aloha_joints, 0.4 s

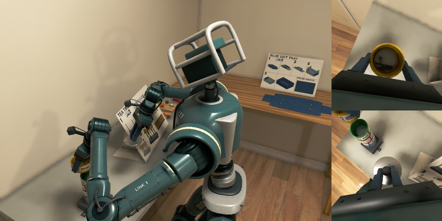R joints 79 26 -68 134 -112 99 65, 348 -14 246, 38 27 -89, 58 -81 0, 23. L joints 63 47 -50 122 -122 99 53, 480 193 234, 48 -6 -87, -11 -99 0, 82. Torso joints 404. Base. Camera -57 918 898, 24 -86 -46, -96 -26 0
[1.093, 0.824, -0.870, 2.122, -2.123, 1.728, 0.917, 0.74, 1.371, 0.448, -1.186, 2.336, -1.956, 1.724, 1.128, 0.20, 0.404, 0.000, 0.000, 0.000]

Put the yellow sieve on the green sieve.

[1.021, 0.826, -0.911, 2.197, -2.187, 1.699, 0.976, 0.63, 1.372, 0.448, -1.186, 2.337, -1.956, 1.725, 1.130, 0.10, 0.404, 0.000, 0.000, 0.000]
